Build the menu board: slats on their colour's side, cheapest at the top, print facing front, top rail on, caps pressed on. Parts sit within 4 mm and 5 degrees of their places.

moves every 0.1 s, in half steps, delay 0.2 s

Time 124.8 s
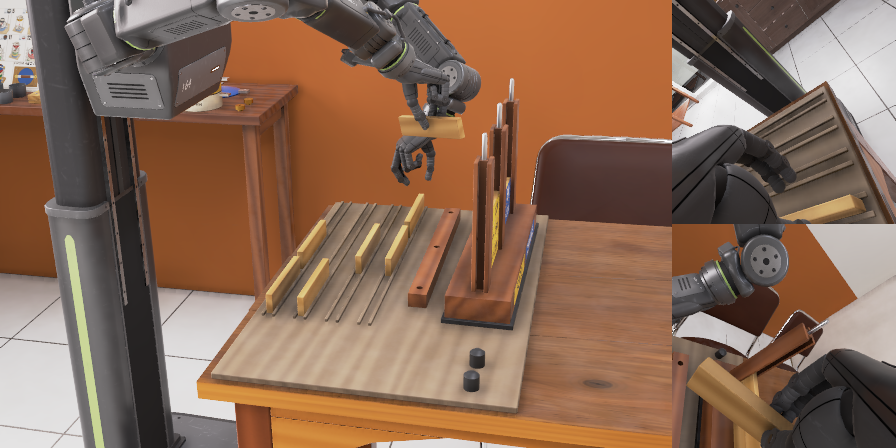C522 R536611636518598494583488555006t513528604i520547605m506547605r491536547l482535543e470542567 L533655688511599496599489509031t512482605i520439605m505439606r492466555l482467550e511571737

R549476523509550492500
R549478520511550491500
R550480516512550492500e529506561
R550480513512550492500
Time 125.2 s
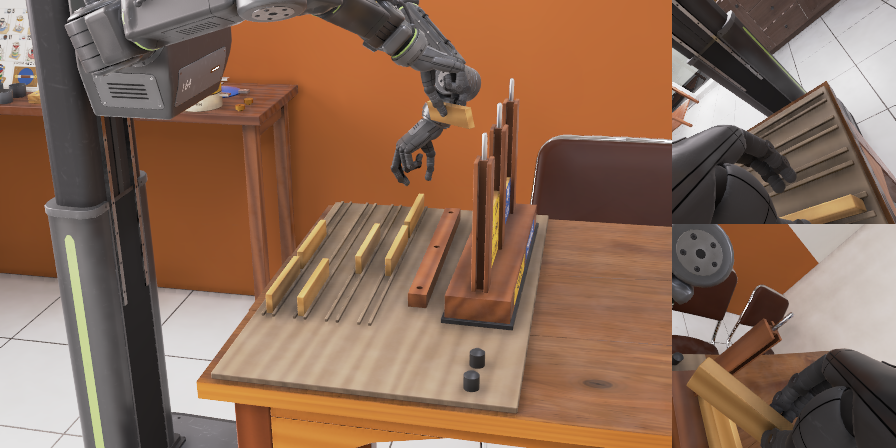C522 R544607640520598494594483529006t513528604i520547605m506547605r491536547l482535543e475544575 L533655688511599496599489509031t512482605i520439605m505439605r492466555l482467550e511571737

R552482511511550494500
R551484508509550492500
R553486504509550492500
R555488501509546492500
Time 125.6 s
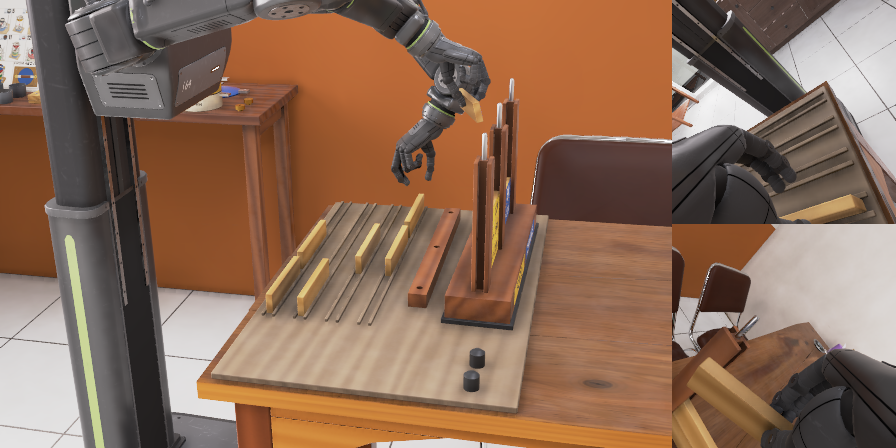C522 R553604643521597494598479501006t513528604i520547605m506547605r491536547l482535543e479545584 L533655688511599496599489509031t512482605i520439605m505439605r492466555l482467550e511571737

R561490495507532495500
R562492491504518496500e519542541
R546496490
hold
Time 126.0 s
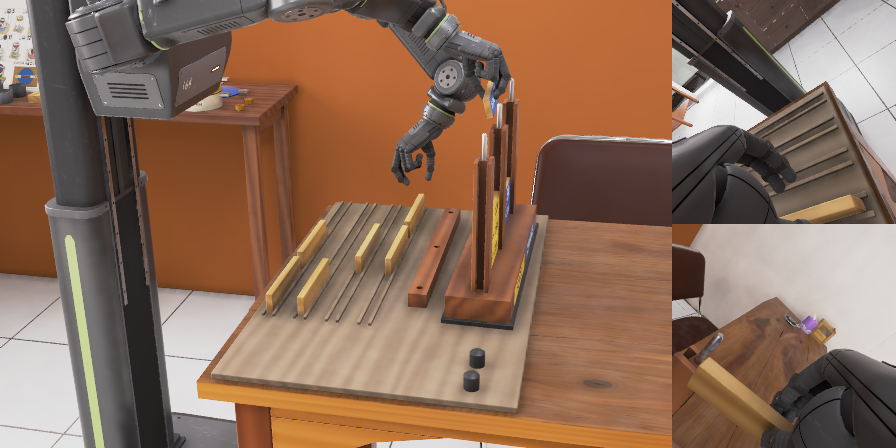C522 R562603643523597493594476476006t513528604i520547605m506547605r491536547l482535543e483548593 L533655688511599496599489509031t512482605i520439605m505439605r492466555l482467550e511571737

hold
hold
R499498499
hold
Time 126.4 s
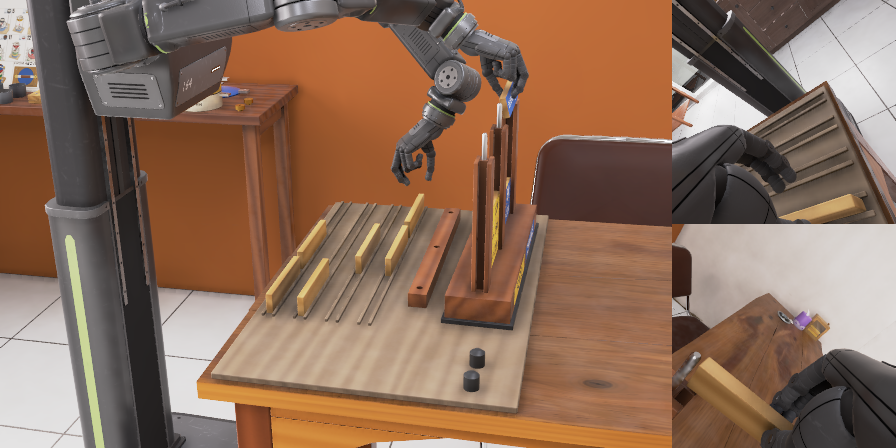C522 R568602642523597493593476473006t513528604i520547605m506547605r491536547l482535543e484552596 L533655687511599496599489509031t512482605i520439605m505439605r492466555l482467550e511571737

hold
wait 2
R494498498 L497496497
L496496496
hold
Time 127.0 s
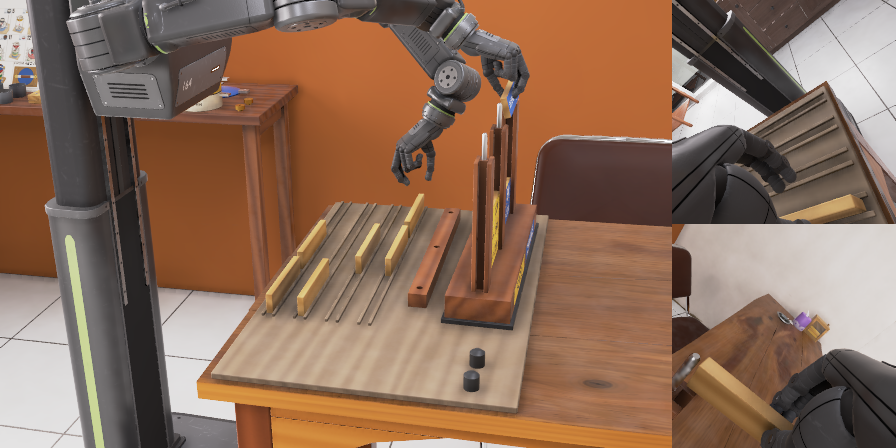C522 R569602642524597493593475473006t513528604i520547605m506547605r491536547l482535543e484552596 L533655688511599496599489509031t512482605i520439605m505439605r492466555l482467550e511571737

hold
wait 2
R496506496503504500500
R493512496506506500500e502522494
R491514498
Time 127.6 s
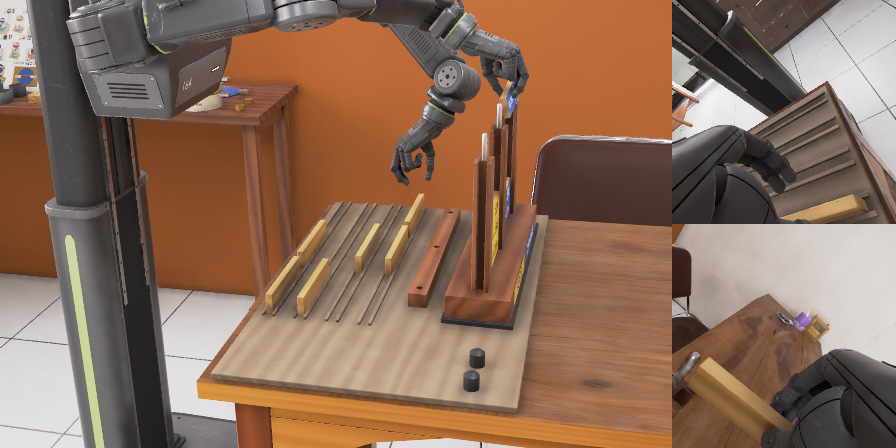C522 R568602642524597493593475473006t513528604i520547605m506547605r491536547l482535543e484552596 L533655687511599496599489509031t512482605i520439605m505439605r492466555l482467550e511571737

R490512499
R489508501t504517494i498490496
R486506501
R483504501
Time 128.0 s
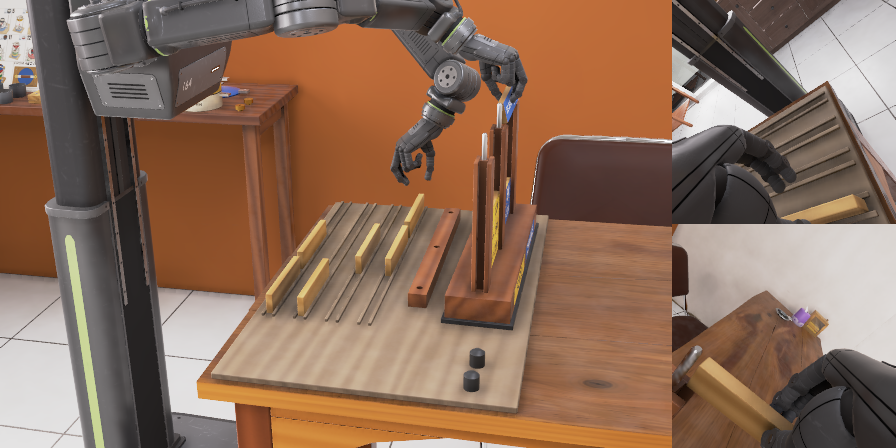C522 R568604642524597495592476470006t513528604i520547605m506547605r491536547l482535543e484554595 L533655687511599496599489509031t512482605i520439605m505439605r492466555l482467550e511571737

R483504501
R489504501502500507500
R496506499505500515500e505516507
R505510497507500525500e508534515
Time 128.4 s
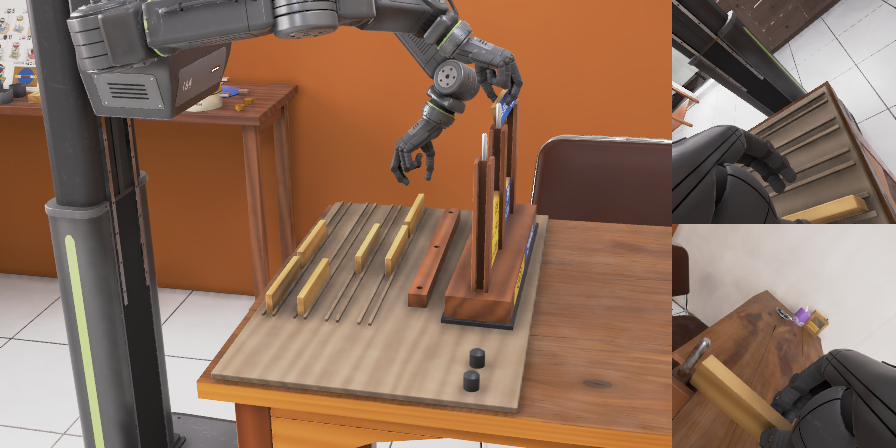C522 R566605642524597495592476470006t514528605i519547606m506547605r491536547l482535543e484555594 L533655687511599496599489509031t512482605i520439605m505439605r492466555l482467550e511571737

R514518494510500533500e510548525
R514530494510500533500
R511544494510500531500
R504572496507500519500
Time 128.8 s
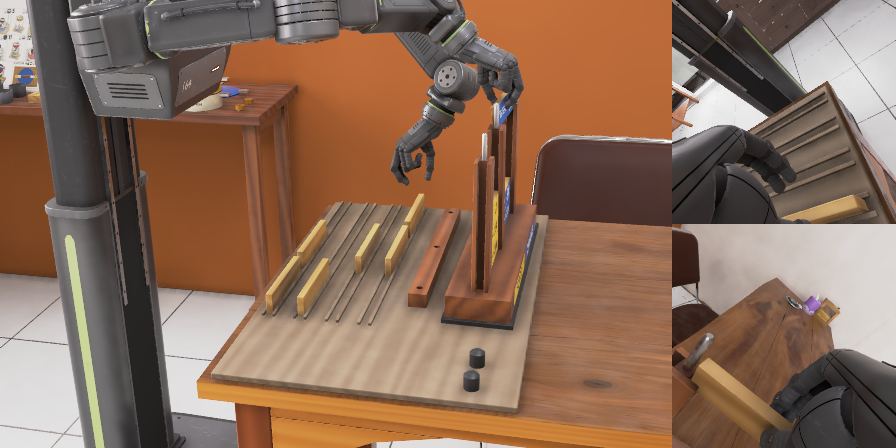C522 R566607642513599498594487469006t514528605i519547605m506547605r491536547l482535543e485558595 L533655687511599496599489509031t512482605i520439605m505439605r492466555l482467550e511571737

R500600497503500511500t502517494e501570520
R497624497e500586518
R496634499e494600522
R496618499
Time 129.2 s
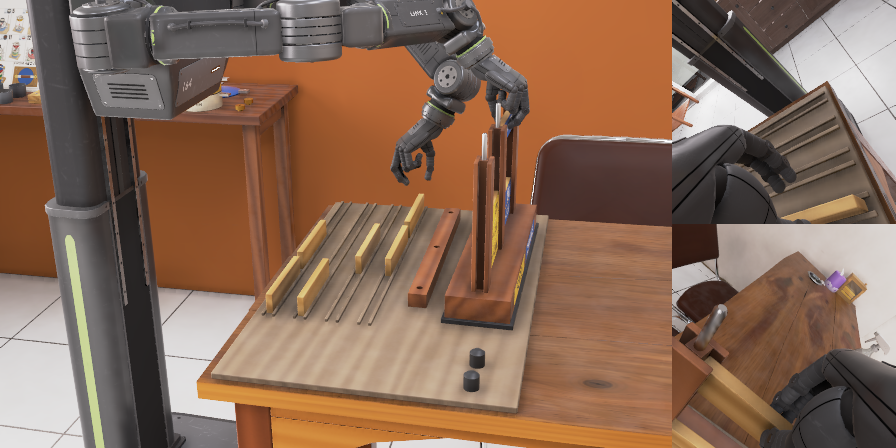C522 R567617642499600502595502469006t514528605i519547605m506547605r491536547l482535543e486566599 L533655687511599496599489509031t512482605i520439605m505439605r492466555l482467550e511571737

R496592499
R496556499 L497498500
hold
hold
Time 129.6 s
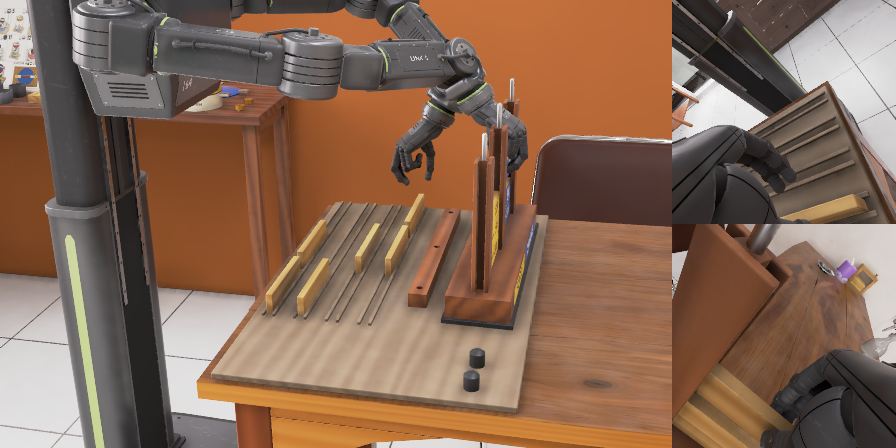C522 R568636642498600502595503469006t513528605i519547605m506547605r491536547l482535543e485580602 L533655687511599496599489509031t512482605i520439605m505439605r492466555l482467550e511571737

R496502499
hold
hold
R496496499t501508497i500495498m499496498
Rt500499500i500499500m500499500
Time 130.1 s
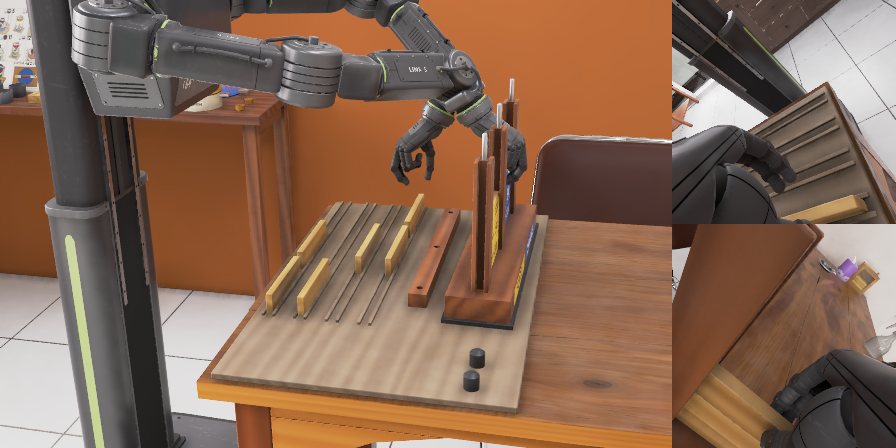C522 R567640642498600502595502469006t513528605i519547605m506547605r491536547l482535543e485582603 L533654687511599496599489509031t512482605i520439605m505439605r492466555l482467550e511571737

R497494497i500501500m500501500
Rt500499500i499502500m500502500
Rt500499500i499503500m500502500
R496492499t500498500i500503500m500503500
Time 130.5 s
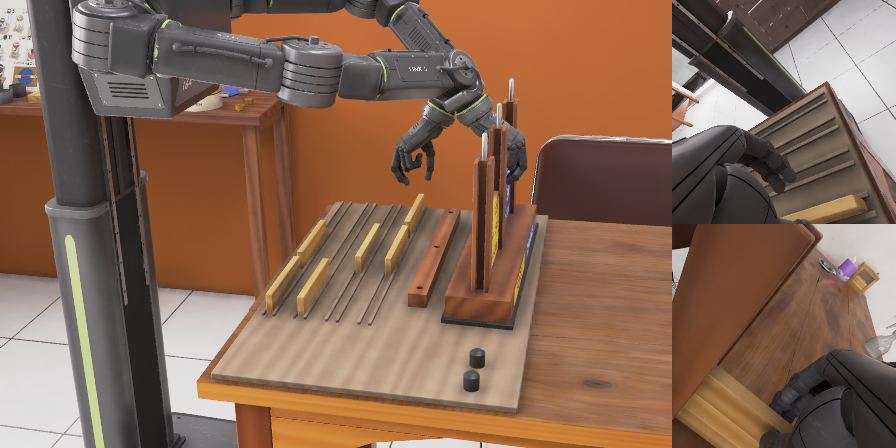C522 R567640642498600502595502469009t513526605i520548606m506548605r491536547l482535543e485582603 L533655687511599496599489509031t512482605i520439605m505439605r492466555l482467550e511571737

R493468499500498500500t500493500i500510500m500509500r500498502l500499503
R489444501500494500500t500492500i500511500m500510500r500499503
R469440505501480499500t500494500i500508500m500508500r500498506l501498505
R451452507501468499500r500500504l500500503 L497498497
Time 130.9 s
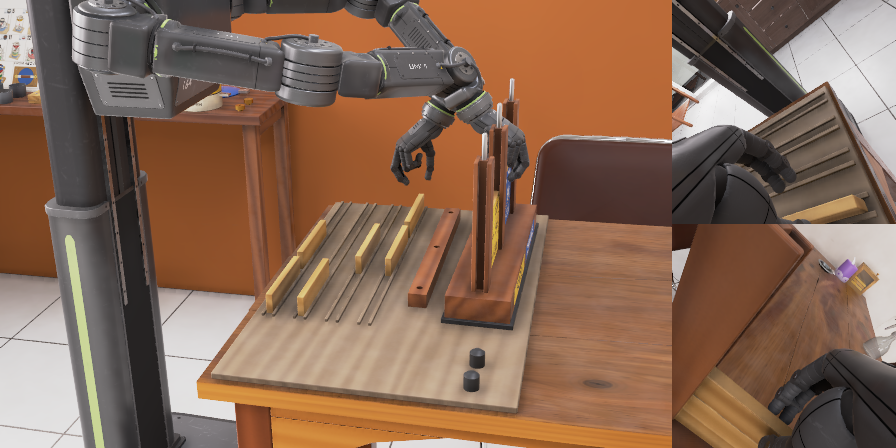C522 R567637642498600502595502470020t513522605i519555606m506555605r491535548l482534544e485581602 L533655687511599496599489509031t512482605i520439605m505439605r492466555l482467550e511571737

R435468509501456499500m499502500r500500502l500500502 L495504490501508499500
R428476508501452499500r500500502l500500501e482486417 L492508482503516500500
R425482506500448500500 L490516472504526498500
R422486503500448500500l501500501 L488520465504534498500e518508444
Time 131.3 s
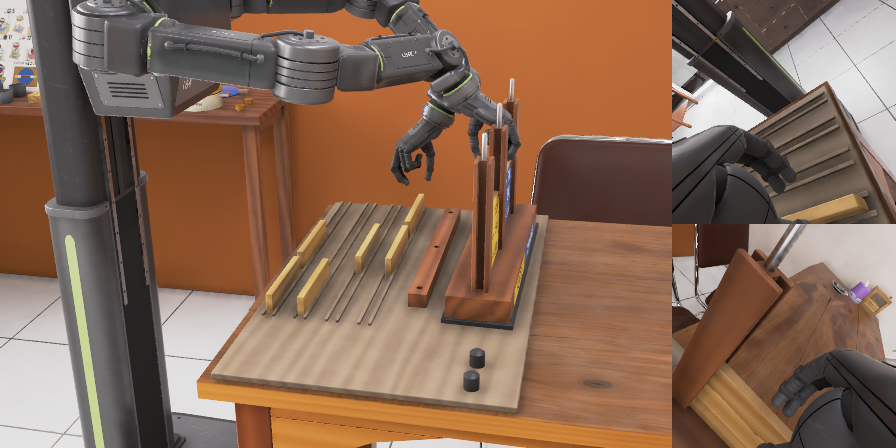C522 R560630643499600502599501486030t513518605i519560606m505561605r491535553l481534548e484578593 L533655687512599496599489507031t512482605i520439605m505439605r492466555l482467550e511571737

R422490500500448500500r500500502 L488522462504538498500
R422492497500448500500i501500500l500500501 L488522462504538498500
R422496495501448501500 L487520467504534498500
R426498493501450501500 L490514475504526498500e511506451
